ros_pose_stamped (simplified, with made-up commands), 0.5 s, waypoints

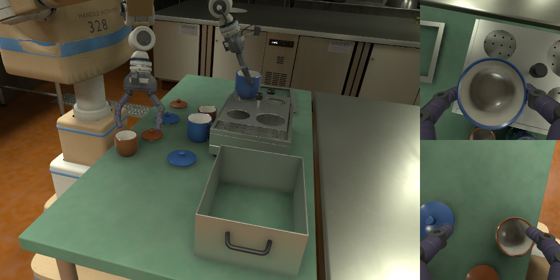R 264 -165 906, 8 -36 -93, -98 -21 -1, 96, tips 0 -56 146, 0 56 147. L 525 109 1001, 43 11 -90, 25 -97 0, 76, tips 0 49 146, 0 -43 146. Base. Camera 642 -928 1343, -19 85 -50, 97 25 6
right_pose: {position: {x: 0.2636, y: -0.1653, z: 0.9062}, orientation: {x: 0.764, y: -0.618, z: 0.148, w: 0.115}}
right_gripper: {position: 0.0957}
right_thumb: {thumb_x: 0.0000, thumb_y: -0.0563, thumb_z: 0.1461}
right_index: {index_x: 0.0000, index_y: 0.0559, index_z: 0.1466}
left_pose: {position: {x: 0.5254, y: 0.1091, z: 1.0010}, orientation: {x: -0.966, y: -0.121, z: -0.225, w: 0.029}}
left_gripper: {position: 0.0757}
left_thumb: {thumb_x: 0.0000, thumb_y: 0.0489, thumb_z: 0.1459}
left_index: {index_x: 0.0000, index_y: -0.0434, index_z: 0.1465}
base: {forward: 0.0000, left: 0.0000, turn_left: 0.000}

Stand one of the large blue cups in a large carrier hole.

right_pose: {position: {x: 0.2173, y: -0.1632, z: 0.8863}, orientation: {x: 0.722, y: -0.670, z: 0.126, w: 0.117}}
right_gripper: {position: 0.0961}
right_thumb: {thumb_x: 0.0000, thumb_y: -0.0569, thumb_z: 0.1459}
right_index: {index_x: 0.0000, index_y: 0.0562, index_z: 0.1466}
left_pose: {position: {x: 0.5249, y: 0.1092, z: 1.0016}, orientation: {x: -0.966, y: -0.121, z: -0.225, w: 0.029}}
left_gripper: {position: 0.0610}
left_thumb: {thumb_x: 0.0000, thumb_y: 0.0189, thumb_z: 0.1418}
left_index: {index_x: 0.0000, index_y: -0.0003, index_z: 0.1344}
base: {forward: 0.0001, left: 0.0001, turn_left: 0.000}
